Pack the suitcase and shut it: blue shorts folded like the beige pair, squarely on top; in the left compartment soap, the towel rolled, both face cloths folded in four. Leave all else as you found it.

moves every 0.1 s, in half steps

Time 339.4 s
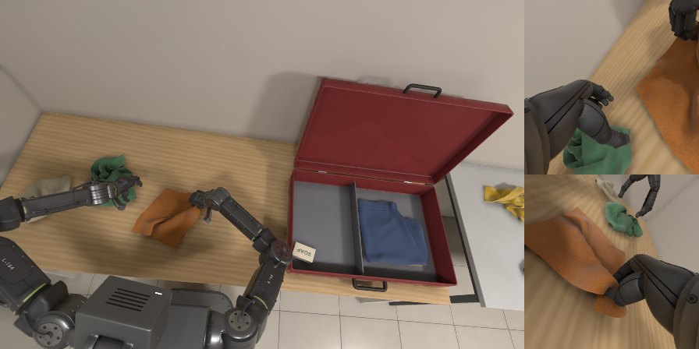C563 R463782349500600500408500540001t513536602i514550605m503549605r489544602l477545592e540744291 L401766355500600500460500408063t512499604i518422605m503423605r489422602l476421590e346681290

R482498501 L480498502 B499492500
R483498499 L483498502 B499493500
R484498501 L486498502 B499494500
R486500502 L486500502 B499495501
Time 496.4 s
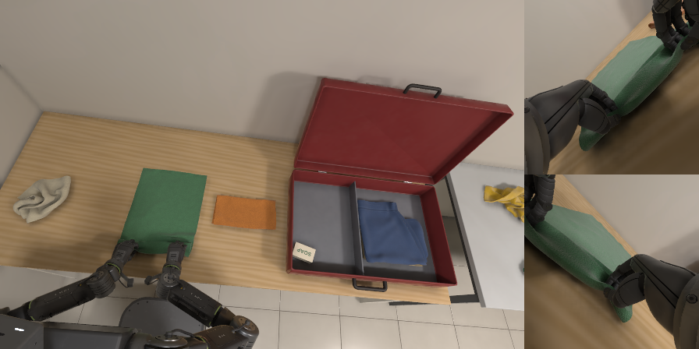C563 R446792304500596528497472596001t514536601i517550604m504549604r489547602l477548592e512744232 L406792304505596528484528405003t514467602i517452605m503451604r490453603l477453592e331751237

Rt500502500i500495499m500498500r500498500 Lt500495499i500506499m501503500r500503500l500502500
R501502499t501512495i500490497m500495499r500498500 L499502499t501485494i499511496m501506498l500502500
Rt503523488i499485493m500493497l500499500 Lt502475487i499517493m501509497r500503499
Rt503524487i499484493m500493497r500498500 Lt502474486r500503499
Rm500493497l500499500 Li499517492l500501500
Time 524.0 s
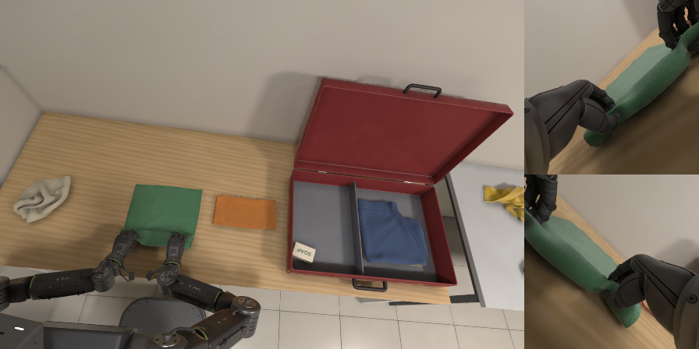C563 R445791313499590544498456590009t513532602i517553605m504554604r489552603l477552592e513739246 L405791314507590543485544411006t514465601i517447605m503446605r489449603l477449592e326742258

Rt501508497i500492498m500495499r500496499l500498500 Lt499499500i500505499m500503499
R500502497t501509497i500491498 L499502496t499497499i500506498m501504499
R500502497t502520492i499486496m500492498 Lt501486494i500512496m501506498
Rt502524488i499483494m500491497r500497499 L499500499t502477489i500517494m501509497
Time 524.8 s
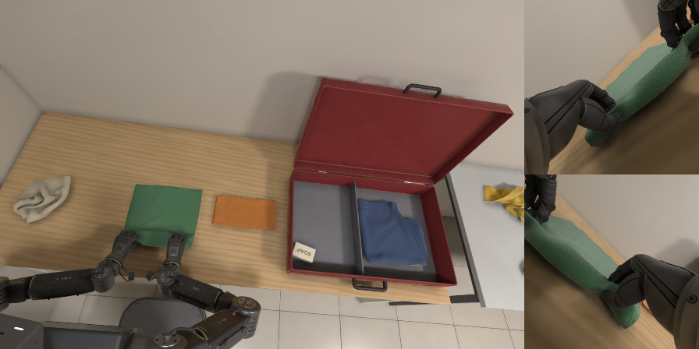C563 R445790313499590544498456590008t513532603i516552605m503553605r489550603l477548592e514739246 L404791313507590543485544411005t515465602i518448605m504448605r490450603l477451592e326742258

R499498479496500501500i500482493 L498496483497500500500t501477488l500502500
R499494460493500501500t503526487l500499500 L497496467494500500500
R498492448490500501500m500490496e512496486 L498492453490500501500i500518493
R498492442489500500500m500490496r500496499 L498492448490500501500r500504499e493510463
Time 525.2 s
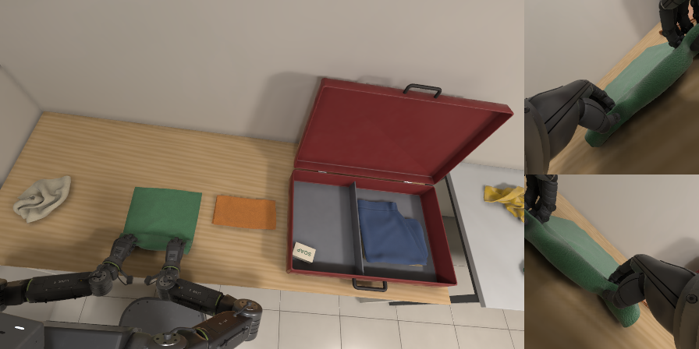C563 R445790307499591541498459591007t513532603i516552605m503552605r489549603l477547592e515739244 L404790308507591540485540410004t514465602i517448605m503448605r489451603l477453592e325742256

R497492440489500500500r500496499e510502475 L497492446489500502500e493514452
R497492443490500498500i501482493e504506463 L498492450490500501500m501510496e497516446
R499494457493500498500m501490496e501508466 L499494463e499510460
L499496479
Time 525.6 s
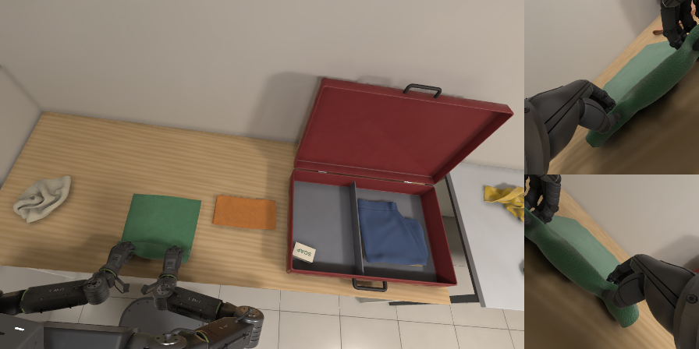C563 R444789298499593536497464593007t514532603i519551605m503552605r489549603l477547592e516739239 L404789301506593535485536408004t515465602i518448605m504449605r489452603l477453592e324744249

Rt503527486i498482493m501490496r500496499l500499500 Lt502476487m500510496l500501500
hold
R499500499m500490496 Li498518493
Rm500490496
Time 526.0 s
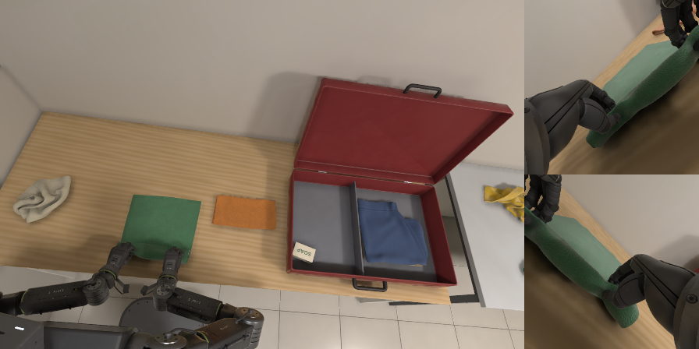C563 R444789298499593535497465593007t513531603i516551605m503551605r489547603l477546592e516740238 L404789301506593535485536408004t514465602i516449605m503449605r489452603l477454592e324744248

Ri501482493
Li501519493r500503500
Rt504528486m501490496r501496499l500499500
Lt503475487m501510496
Ri500481492 Lr501503499l500501500
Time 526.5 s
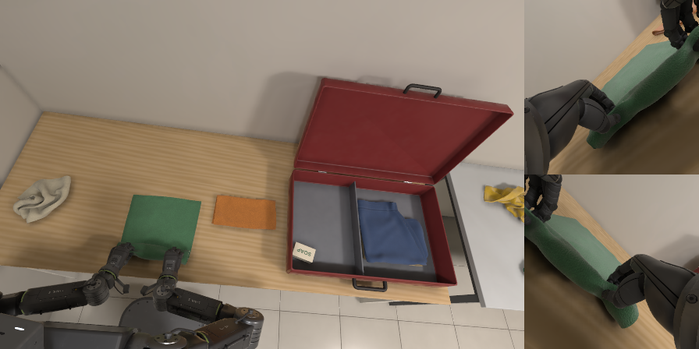C563 R444789298499593536497464593007t514531604i517551606m504551606r489547603l477545592e516740238 L404789301506593535485536408004t514466603i515449606m503450606r489453603l477454592e324744248

R500498500t503529485m500489495 L499498499499500501500t503474486i501519492
R500492506492500500500 L500494506491500502500m500510495r501503499e504502502
R501486516482500501500i493483493l500499500 L499486514481498503500l500501500e508504503
R501482521475500499500r500498500 L501482521476498503500r500503499e511504512
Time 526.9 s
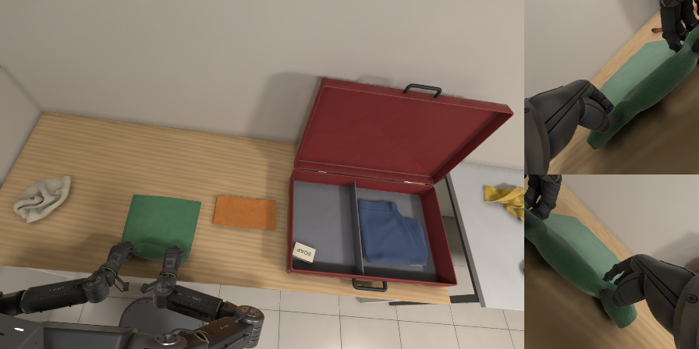C563 R444788299499595530498470595006t517531604i523550606m502549605r489544602l477545592e516739239 L404788302505595530485530406003t514466603i513449605m503451605r490454603l477455592e324745248

R500480524472500499500r500498500 L502480526472500504500
R500482524469500499500t501530484i495481492m502490496 L502482526469500504500
R502486526463500498500 L502484526464500506500t503473486
R500488524460500498500 L502488526462500506500
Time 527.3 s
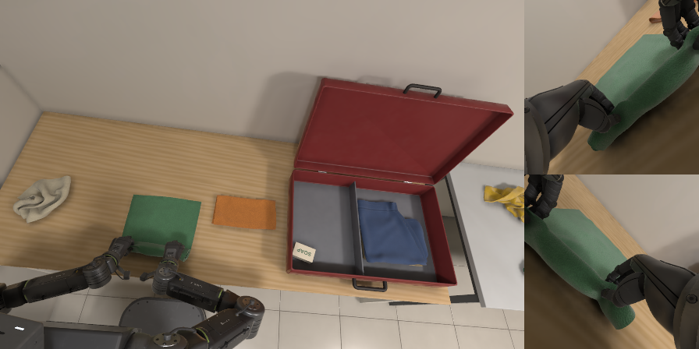C563 R445785303500599512498488599005t516532604i519550606m504548605r489543602l477544592e516737245 L404785306502599512484512402003t514466603i513450605m503451605r489455603l477455592e326745253

R500490527460500498500r500499500 L505490526462502506500m501509496e511472580
R499492525462500500500l500499500 L509492524463502504500i503519492e497422639
R500494524465500500500 L502494523464500506500t503473485e493402645
R500494524465500500500e489478553 L493496525464498508500m501509496e499410620
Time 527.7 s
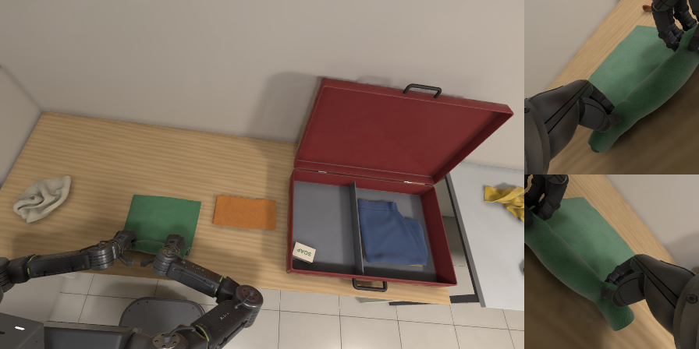C563 R445785307500600491498509600005t516531604i519550606m504548605r489542603l477544592e514736253 L405785309499600492483492402003t514466603i513450605m502452605r489456603l477455592e327736270

R500496524463500498500i497480492e490466566 L490496525461498508500r500502500e508430585
R500496524466500499500e492460568 L496496525466500507500e514448563
R500498524473500497500e491464558 L499498525473500503500e515460549
R500502524480500499500t501531483m500491496r500499500e490472545 L500502527480500502500e515470537
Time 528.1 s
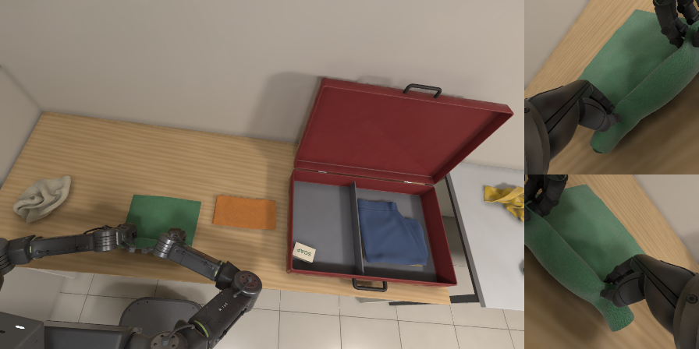C563 R445784310501597474498526596005t516531604i521549606m504547605r489542603l477543592e513730263 L404785313496597474484474405003t515467604i513450605m502452605r489456603l477455592e329727282

R500504524484500501500t501532483e490478536 L502504526486500502500e514476530
R502506523486500499500e489480532 L500506524486500502500l500501500e517478528
R502504523487500501500m500490496e489480532 L502504523489500502500e516478526
R501502521494500500500t501529486i496484493m500492497r500501500l500501500e493480528 L501504521t502475487i503517493m501507497r500500499l500499500e513478523
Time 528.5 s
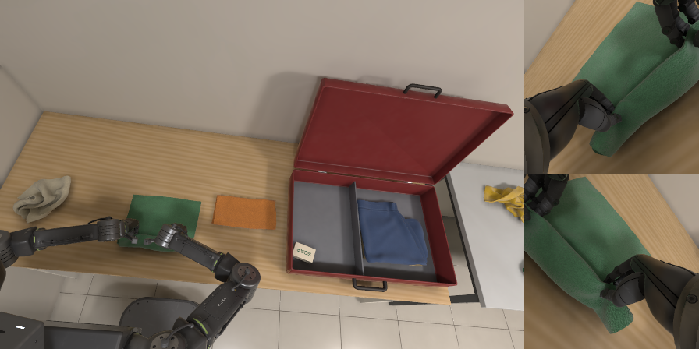C563 R445785314501594466498534594005t516530604i521549606m503547605r489542603l477543592e511727268 L405786317495594467484466407003t515467604i513450605m503453605r489457603l477456592e331723286

R501502518506500500500t498515494i497493496m500499499r500507500l499505500e501478521 L501502518506498500500t500489495i503509497m501500499r500494500l499493500e505476520
R499500514517500501500t497498499i498504499m501507500r500512500l499512500e507482510 L501500513516500496500t498505500i503498500m501493500r500487501l499488500e498480513
R501500510523500501500t497491500i499508499m501510500r500516501l500514500e508490500 L500498511523500495500t498511501i503493500m501491501r501490500l500487500
R500498508525500501500t497490500i498507499m501509500r500510500 L500500508526500495500t497512501i503492500m500491501r501493499
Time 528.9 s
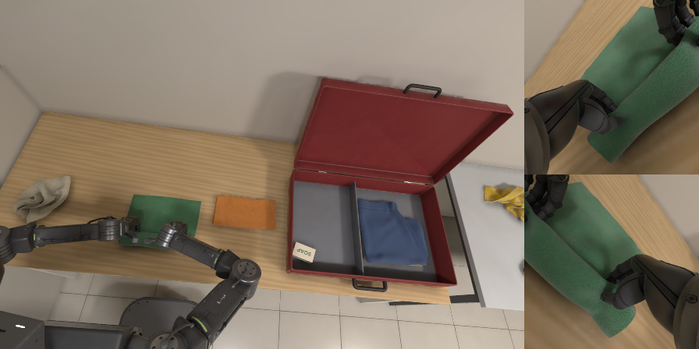C563 R445786317501597474498526597017t513525604i518555605m503555605r489555603l476555592e512724271 L405786320496597474484474405015t514474604i516446605m504445605r489446603l476444592e331720289

R502500509525500501500t498491500i499505500m501506500l501506500 L500500508527500497500t497511501i503493500r500496499l501495500
R501498510528500501500t499495500m500503500r500502499l500503500 L500498508528500496500t499505500i501497500r500496500l501497500
R500498508528500501500t500493500i500506500m500506500r500507499l500508500 L501496507528500496500t500506500i500494500m500494500r500492500l500493500
R498496507531500501500t500491500i500509500m500509500r500509500l500510500 L501496507530500494500t500508500i499491500m500491500r500490500l500490500
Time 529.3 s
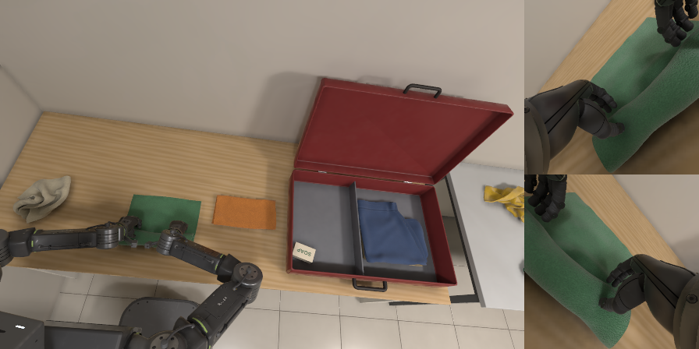C563 R445786319500599489498511599031t512517604i517561605m503561605r489561602l477563592e513725268 L405786322498599489484489402031t513482605i518439605m503439606r490440602l477438592e330721287

R500494506531500501500r500509500 L501494507531500496500t500508500r500491500
R500494506533500500500l500505500 L501494507531500496500r500494500l500495499
R501494507533500500500 L500494506531500496500
R500492506531500501500 L500494506531500496500
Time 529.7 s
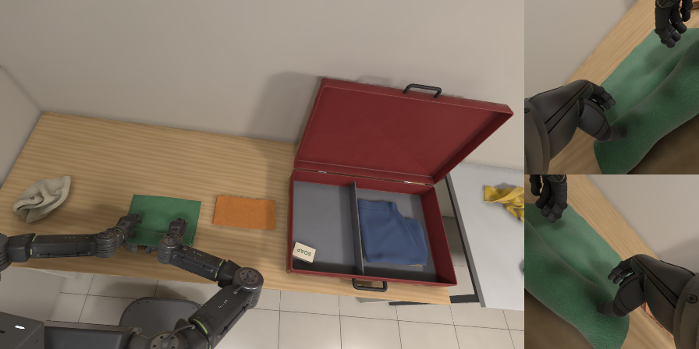C563 R445785321500600507498493600044t512511604i517567605m504568605r489568602l477570592e514727265 L405785324501600507483507402044t512489605i518432605m503433606r490432602l477431591e328723284

R499490501532500503500 L500492503533500494500l500499500e493512487
R499488496531500501500 L500488497530500494500
R500484489530500500500 L500482489528500496500
R501478483527500500500e511504482 L499476482526500495500
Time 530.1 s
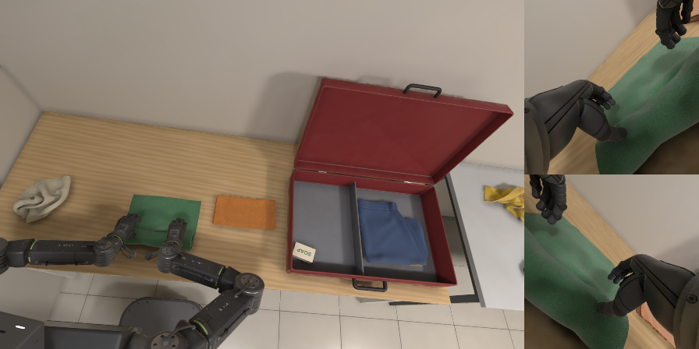C563 R445783321500597523498477597044t512511604i517567605m504568605r489568602l477570592e515729261 L406783324504597523484523404044t512489605i518432605m503432606r490432602l476430592e327725282

R500472476525500501500 L500474476526500495500
R498474477521500502500 L498476477521500497500
L498484483
hold
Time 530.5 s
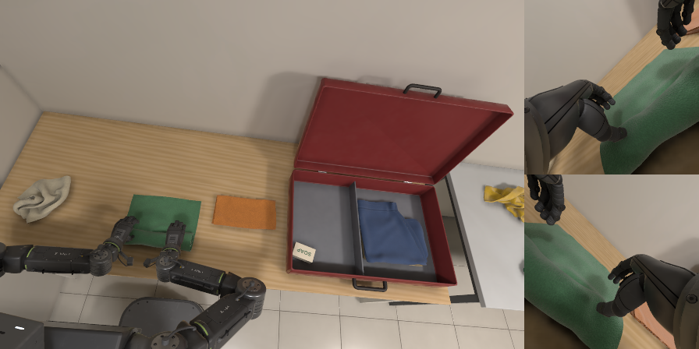C563 R445779319499594534498466594044t512511604i517567605m504568605r489568602l477570592e517730258 L405779321506594533484534407044t512489605i518432605m503432606r490432602l476430592e325727280

hold
hold
hold
hold
R498500486506500500500t500499500i500501500m500501500r500501500l500501500 L500502489504500499500t500501500i500499500m500499500r500499500l500499500
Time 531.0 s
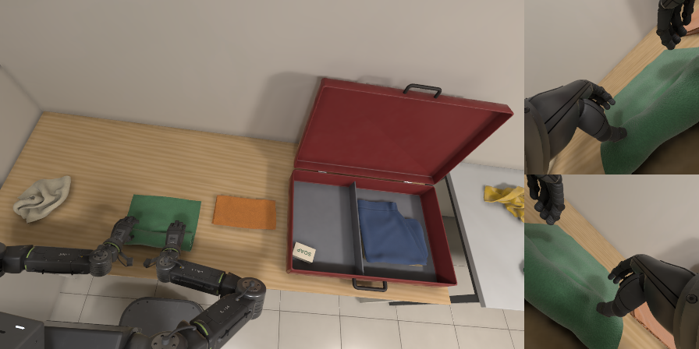C563 R445779319499594534498466594044t512511604i517567605m504568605r489568602l477570592e517730258 L405779321506594534484534407044t512489605i518432605m503432606r490432602l476430592e325727279

R498502474510500499500 L499504479510500499500e498518480
R499504466513500499500 L498504469514500498500e496526469
R499506463514500501500e501518466 L497504465514500498500e494530464
R499506463516500499500e500522462 L497504465516500496500e496530463
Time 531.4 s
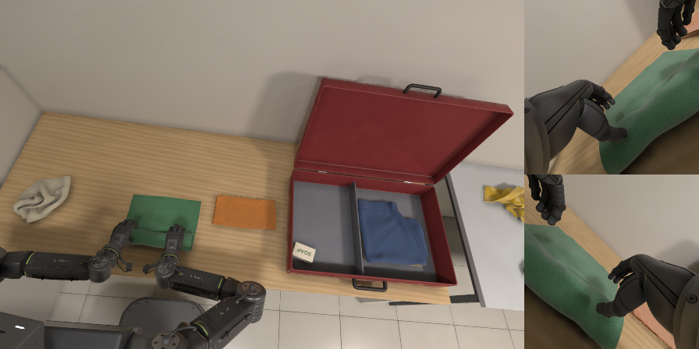C563 R445780315499592540498460592046t512510604i517568605m504569605r489569602l477571592e517732255 L405780318506592539485540410046t512490605i518432605m503432606r489431602l476429592e325730275

R497508465514500501500e499526457 L497508467514500498500e496528463
R498520474511500500500e495526459 L498520477e500530462
R499534487e490528463 L499534490e504532461
R500544497e486524473 L501546499e509534459
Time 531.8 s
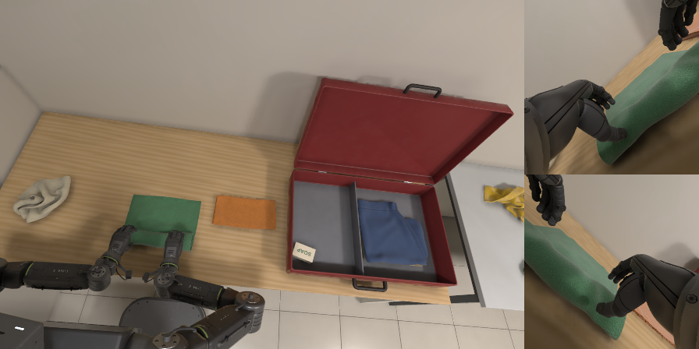C563 R445782311499589545498455589046t512510604i517568605m504569605r489569602l477571592e516736248 L405782314507589545485545412046t512490605i518432605m503432606r489431602l476429592e324735269

R501548501 L501548501501500499500e510532461
R500536503 L500538500e508526468
R500524500 L499524499e505518473
R499514499 L499514499
